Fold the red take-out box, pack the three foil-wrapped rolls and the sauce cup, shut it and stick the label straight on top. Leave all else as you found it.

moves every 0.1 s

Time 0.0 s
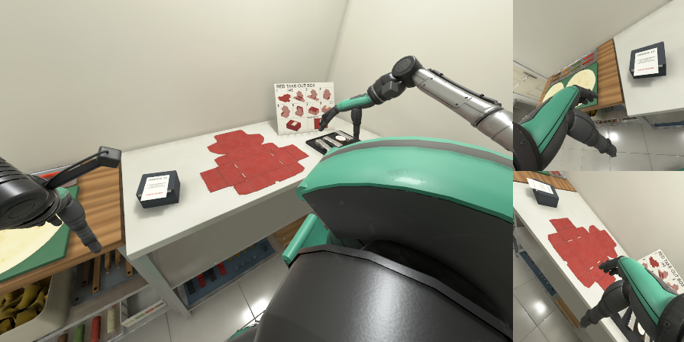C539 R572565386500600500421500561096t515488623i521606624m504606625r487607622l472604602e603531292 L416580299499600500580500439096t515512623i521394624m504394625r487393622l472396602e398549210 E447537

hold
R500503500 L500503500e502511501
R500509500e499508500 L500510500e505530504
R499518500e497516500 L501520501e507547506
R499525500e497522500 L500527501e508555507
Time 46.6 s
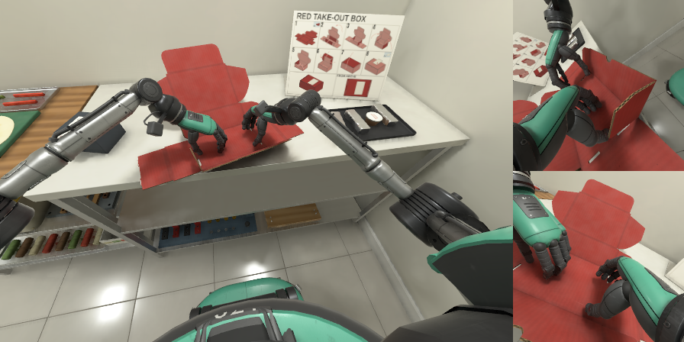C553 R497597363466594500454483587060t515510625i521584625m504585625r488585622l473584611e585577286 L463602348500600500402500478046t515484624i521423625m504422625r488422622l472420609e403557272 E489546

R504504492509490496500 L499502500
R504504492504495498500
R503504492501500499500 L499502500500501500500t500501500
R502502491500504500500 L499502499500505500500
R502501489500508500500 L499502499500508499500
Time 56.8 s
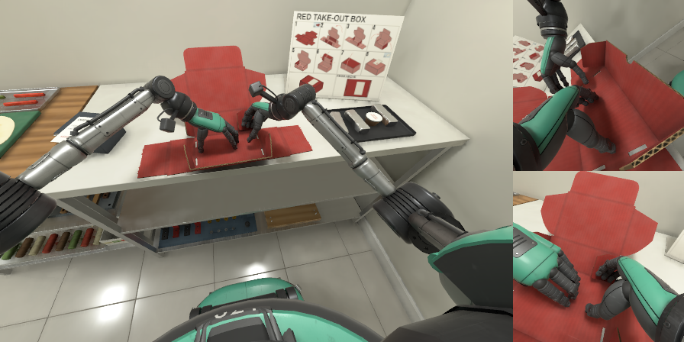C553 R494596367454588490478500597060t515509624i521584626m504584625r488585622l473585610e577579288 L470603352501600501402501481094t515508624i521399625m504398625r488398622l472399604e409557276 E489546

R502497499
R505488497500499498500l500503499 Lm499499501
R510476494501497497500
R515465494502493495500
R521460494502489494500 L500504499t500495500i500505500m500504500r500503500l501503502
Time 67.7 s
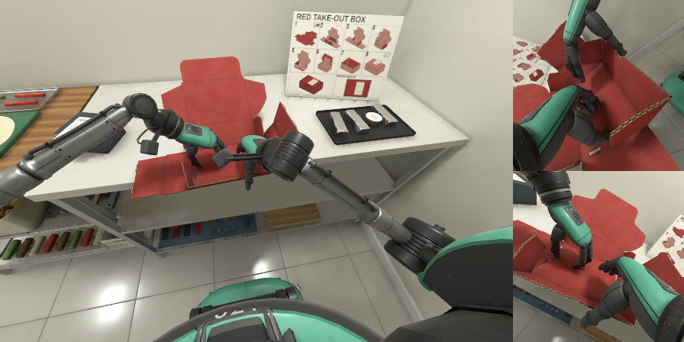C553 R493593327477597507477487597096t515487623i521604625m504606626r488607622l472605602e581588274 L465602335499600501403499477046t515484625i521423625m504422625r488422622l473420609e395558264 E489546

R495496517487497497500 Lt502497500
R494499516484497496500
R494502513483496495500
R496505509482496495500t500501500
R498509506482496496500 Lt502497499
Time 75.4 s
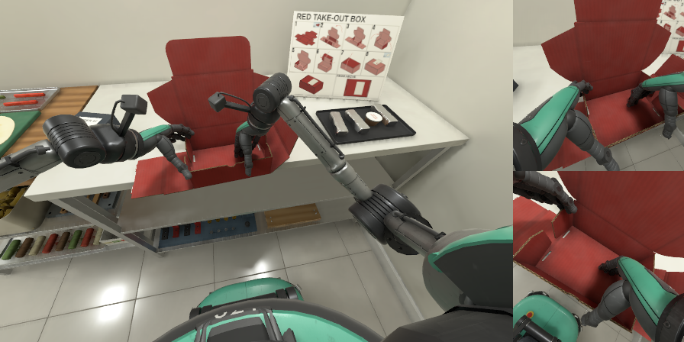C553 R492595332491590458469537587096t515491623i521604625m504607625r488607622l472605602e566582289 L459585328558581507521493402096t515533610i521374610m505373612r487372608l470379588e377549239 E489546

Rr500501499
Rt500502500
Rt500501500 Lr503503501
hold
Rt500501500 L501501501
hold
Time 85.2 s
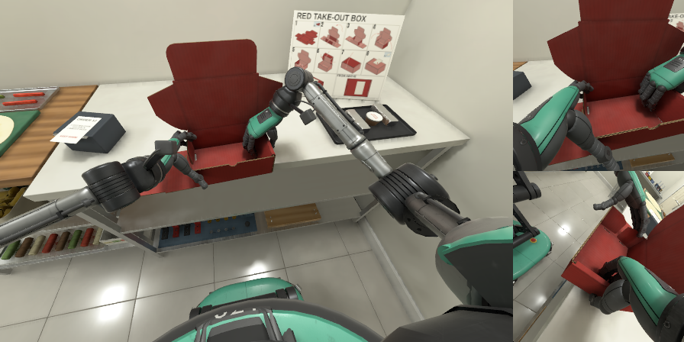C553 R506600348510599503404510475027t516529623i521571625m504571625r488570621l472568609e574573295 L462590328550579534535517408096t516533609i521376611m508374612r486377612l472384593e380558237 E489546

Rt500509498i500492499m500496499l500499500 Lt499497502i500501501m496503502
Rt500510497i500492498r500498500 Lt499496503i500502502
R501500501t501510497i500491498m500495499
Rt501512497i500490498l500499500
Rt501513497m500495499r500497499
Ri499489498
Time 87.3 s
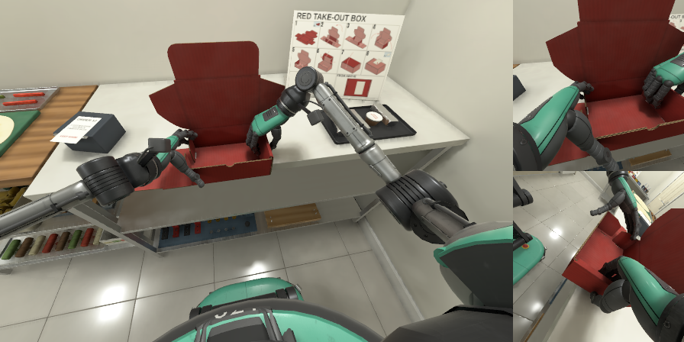C553 R508596346503600501402503482019t515533623i521567625m504567624r488566621l472566609e578574292 L461590330552580531529517406096t515533610i521376612m508376614r486378613l472384593e379556236 E489546

R500464500t500498500l500501500
R499459501500500502500t500496501m500501501r500501500l500504500
R499461501t500495501
R500468500t500496501
R500481501t500497501
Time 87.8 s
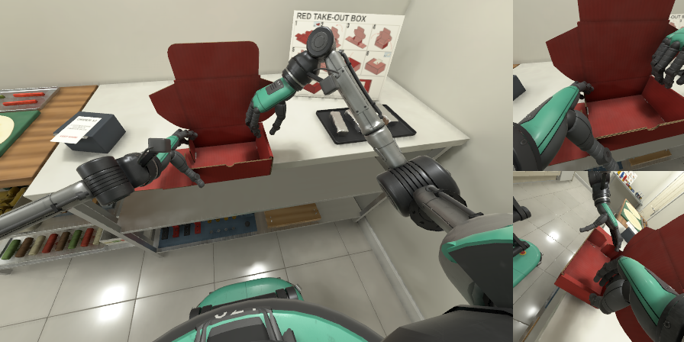C553 R507578346500600501402500482024t515528624i521567625m504567625r488567621l472570609e577568297 L461590330552579531529517406096t515533610i521376612m508376614r486378613l472384593e379556236 E489546

R500493501
hold
hold
hold
Rr500501501 Le503509497
L500503501e507519493
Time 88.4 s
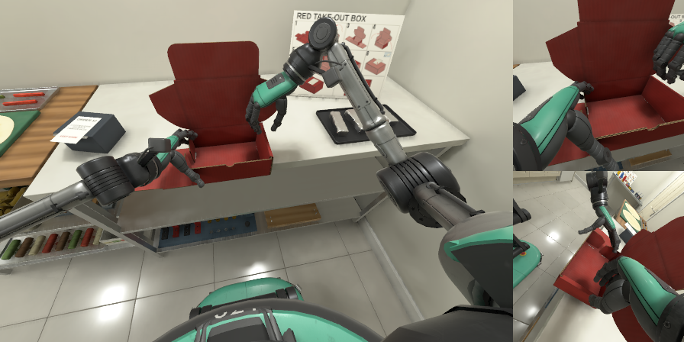C553 R507576346500600501402500482026t515526624i521567625m504567625r487568622l472570609e576568298 L461591330552580531529517406096t515533610i521376612m508376614r486379613l472384593e379557236 E489546

Le510525491
L501503501e511527490
Le514529490
L501503501499500498500e517531489
Le520532488
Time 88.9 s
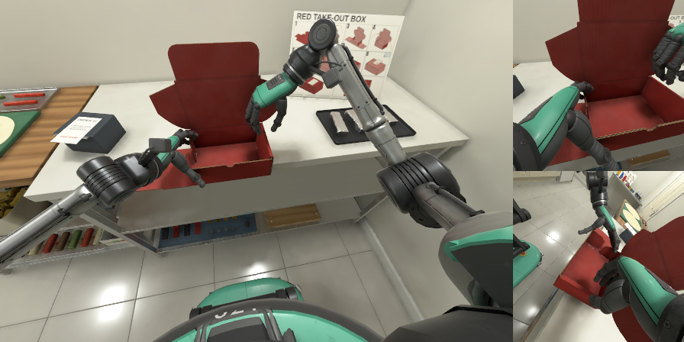C553 R507576346500600501402500482026t515526625i521567625m504567625r487568622l472570609e576568297 L461591330553579531529517406096t515533610i521376612m508376614r485378613l471384594e386570231 E489546

R500500500 L500503501499501499500e524533489
L501502501e527532490
Le521522493
hold
hold
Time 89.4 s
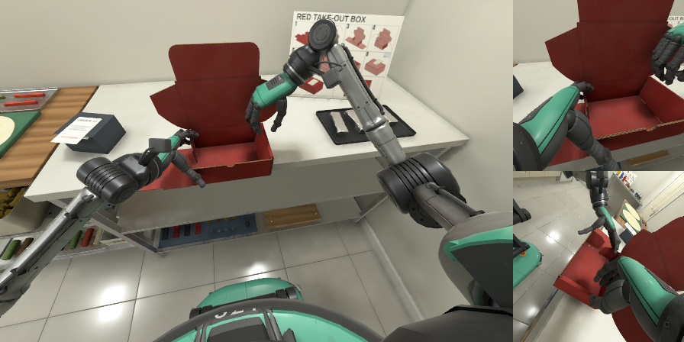C553 R507576346500600501402500482026t515526625i521567625m504567625r487568622l472570609e576568297 L461591330553579530529517406096t515533610i521376612m508376614r485379613l471384594e395583226 E489546

hold
hold
hold
R483499496497507500500 L499503500
R467501492494513499500 L498504500
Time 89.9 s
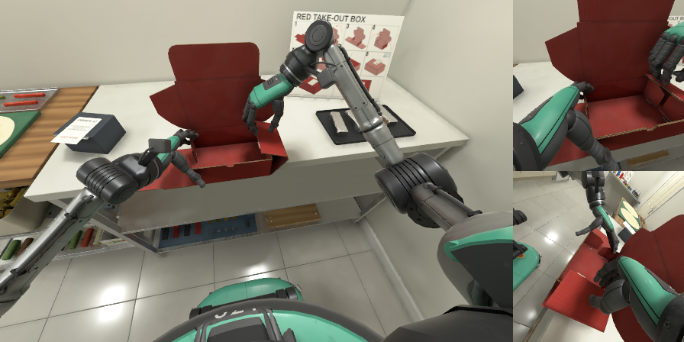C553 R503576345500600498401499488026t515526625i521567625m504567625r487568622l472570609e575568298 L461591330553579530529517406096t515533610i521376612m508376614r485379613l471384594e395583226 E489546

R462514492493515499500
R469529495494514500500
R480543499496511500500
R490550502498508500500 Li500501500l500501501
R495563503497504500500 Li500498498m497497497r502494494l499493493
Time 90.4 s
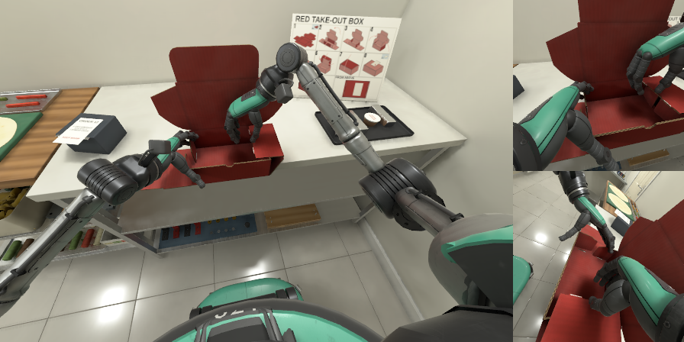C552 R492583345501600492400502506029t514523624i521567625m504567625r487568622l472570609e569572299 L461592331553579530529517406096t515532610i521377612m507375614r485378613l471384594e394583228 E489546

R498502505500500501500t502502501i500502501m500503500r500502500l500502500 L499502504499500500500
hold
Ri500502500m500502500 L499500503500500500500
L499500501
Rt498500500
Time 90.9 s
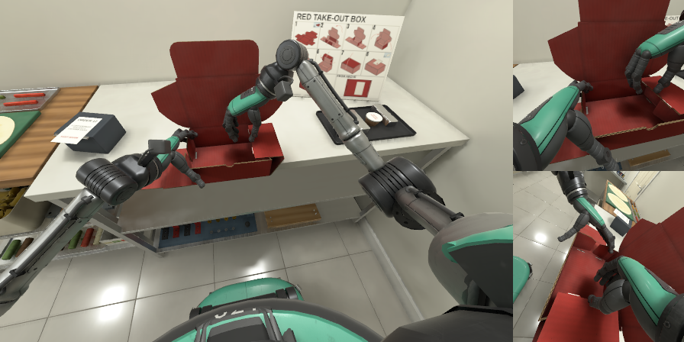C553 R492582344501600492400501506029t516526625i521570625m504570625r487570622l472572609e569571298 L461591330553579530529517406096t515533610i521374610m506372611r486372607l470378587e395582226 E489546

hold
Rt499498500m500501500r500501500l500501500
R507499500501497502500t498492499i500506500m500506500r500506500l500507500 L500502501
R516495499504494504500t498484499i500512500m500512500r500512500l500512500 L500503501
R524492499505492505500t499478499i500514500m500514500r500513500l501512500 L500504500i500503502m498505504r502507506l501507507
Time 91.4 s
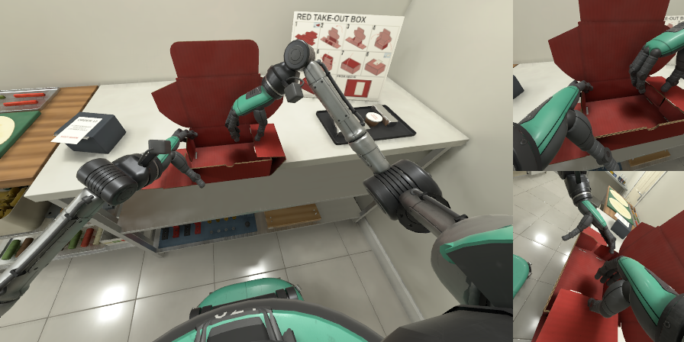C553 R496581344497600496400497501047t514516624i521578625m504578625r487578622l472581610e571572296 L461592330553579531529517406096t515533610i521374610m506372611r486372607l470378587e395582226 E489546

R526490499505491506500t500485500r500510499 Li499500500m498501501r502501501l500500499
R527493502503491507500t501495500l501503500 Ll500499499
R528498505501492507500t501502501l500503500 Li500498499
R528502507500493508500r500501500
R526504507499493509500
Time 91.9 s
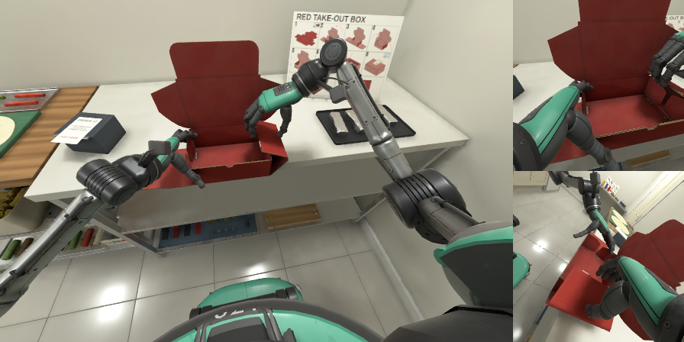C553 R509579345484599498402484487062t515508625i521585625m504585625r487586621l473588609e580573292 L461592330552580531529517406096t516533610i521374610m507372611r486372608l470378587e395582226 E489546

R520509506498495512500
R512514504497497516500 L500503501
R506516502497499516500
R503515501497500514500
R496515500498500509500
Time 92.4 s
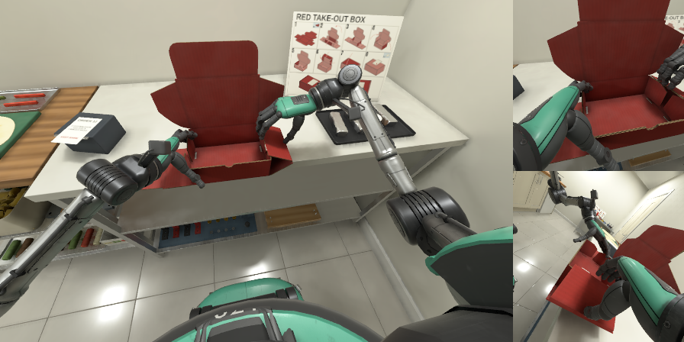C553 R514585347461592494410460485067t515503624i521585625m504585625r487586621l473588610e582578286 L460592330552580531529517406096t515533610i521374610m507372611r486372608l470378587e395582226 E489546

R487516498t500505500
R480513497501500495500t500508500
R477509496502500488500t500510500 Li500503502m497506504r502511508l502507508
R480507497503500484500t500509500
R485507498503500483500t500507500
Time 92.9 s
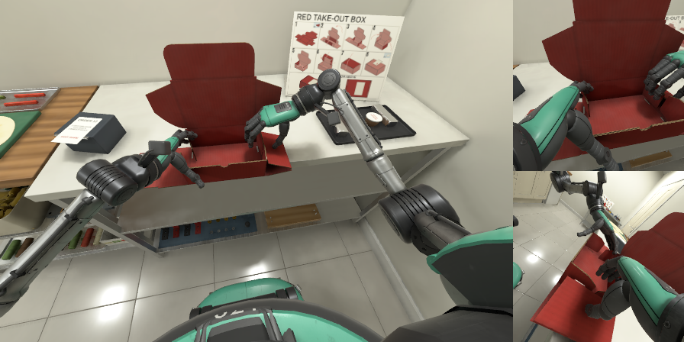C553 R506591345476597496405475483061t515509624i521585625m504585625r487586621l473588610e580579287 L460592330552579531529518406096t515533610i521376612m507374613r484375611l472384593e395583226 E489546

R492507499503500484500 Ll500502502
R498507499502500486500
R501505500501501492500
R501502500501500497500t501501500
Rt501500500
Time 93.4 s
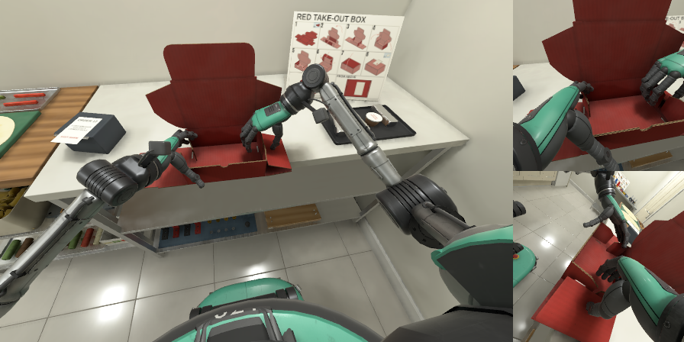C553 R505593345492600499402492483057t515512624i521585625m504585625r487586621l473588610e578576291 L460592330552580532529518406096t515533610i521376612m507375613r484376612l472385595e395583226 E489546

R500500501500500500500t501498500
hold
Rt500497500
Rt500497500
hold
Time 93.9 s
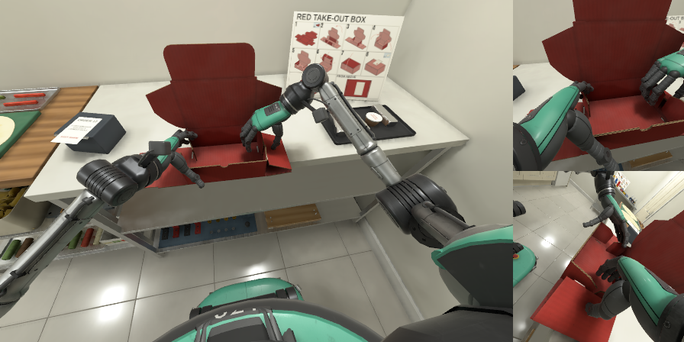C553 R505593345492600499402492483060t516510624i521585625m504585625r487586621l473588610e578576291 L460592330552580531529518406096t515533610i521376612m507375613r484376612l472385595e395583226 E489546

Rt499497500
hold
R500499500
R500492500 L500503500
R501485500t500499501 L499503499
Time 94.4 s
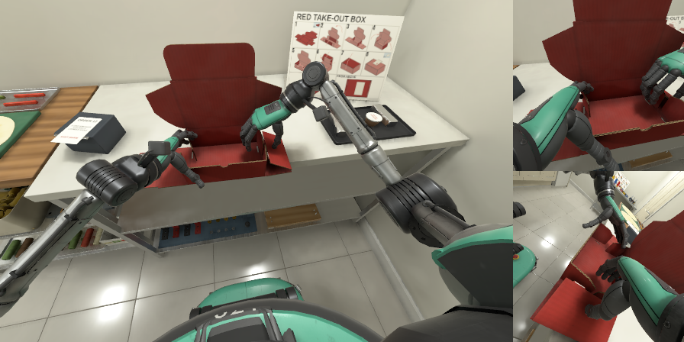C553 R505591345492600499402492483063t515507624i521585625m504585625r487586621l473588610e578575291 L460592330552579531529518406096t515533610i521376612m507375614r484377612l472385595e395583226 E489546

R501479500 L498503499
R501476500 L498502499
R502470501t500501500 L497502499
R504467501t500502499
R506465501500500502500 L499503500
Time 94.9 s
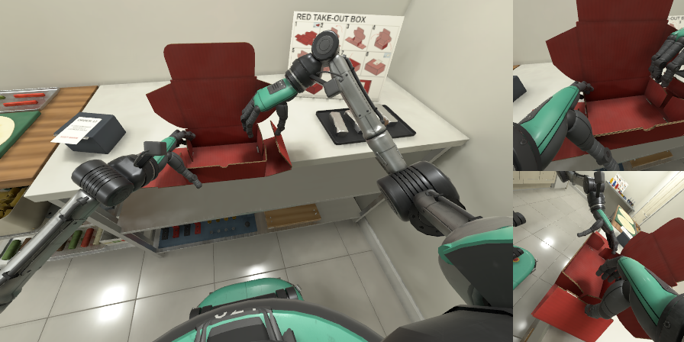C553 R506577345492600499402492483062t515508625i521585625m504585625r487586621l473588610e577571295 L459592330552580531529518406096t515533610i521376612m507375614r485378613l472385595e394582225 E489546

R508467501499501504500 L500503500i500498498m497498498r503495495l498492492
R508471501499501505500
R507477501499501504500 Li500500501m497501500r503498498l499496496
R504487501499501503500 Li500502502m497504503r502507506l502506506
hold
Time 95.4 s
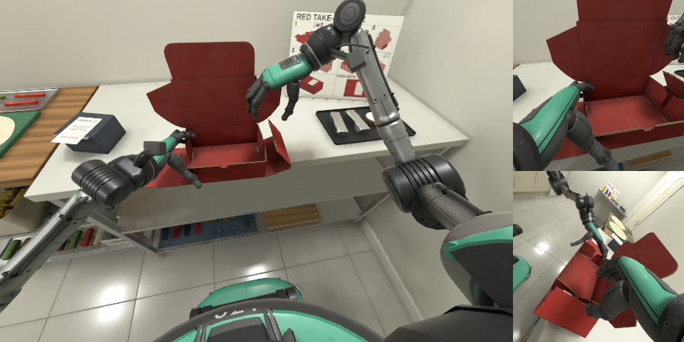C553 R509565346485599498402485485061t515508624i521585625m504585625r487586621l473588610e578567297 L459592330552580531529518406096t515533610i521376613m507374613r486375611l471382592e394581225 E489546

hold
Li500497498m496499499r502497496l499494493
R501501500t500501500m500499500r500499500l499501499
R514503501500501505500
R530507501499503512500l500500499 L500502500i500502501m497505502r502508506l500504504
